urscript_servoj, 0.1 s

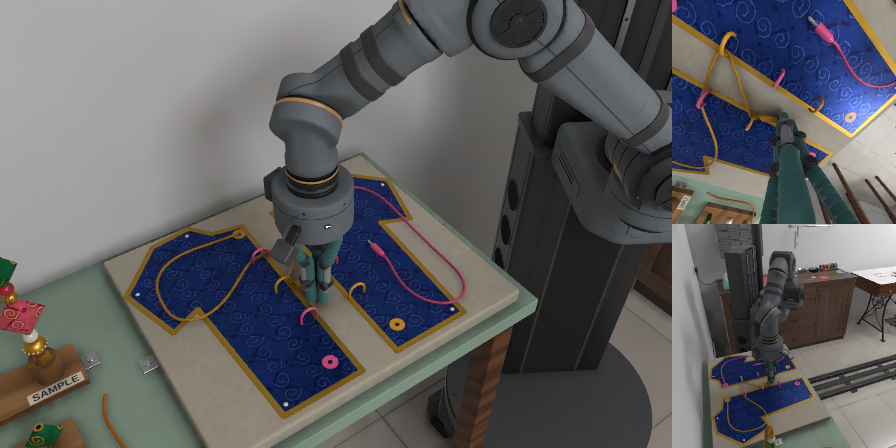R joints 28 65 40 90 -16 58 54, 177 -486 18, 0 0 -100, -31 95 0, 4. Torso joints 649. Base. Camera 801 -478 715, -74 2 -67, 5 100 -2
servoj([0.4815, 1.1404, 0.7061, 1.5711, -0.2723, 1.0067, 0.9369])
rq_move(248)
set_torso([0.649])
set_base([0.000, 0.000, 0.0000])

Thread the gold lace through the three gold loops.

servoj([0.4633, 1.1826, 0.6929, 1.6117, -0.2666, 0.9830, 0.9696])
rq_move(254)
set_base([0.000, 0.000, 0.0002])
